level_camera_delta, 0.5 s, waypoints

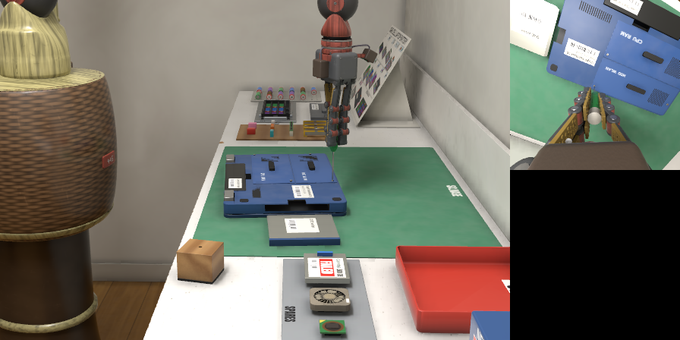R 164 378 1547, -1 100 0, -43 -1 90, 13. Base. Camera 511, 0 28 96, 100 1 0

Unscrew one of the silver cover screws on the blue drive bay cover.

R498516498500365499487 B500500500
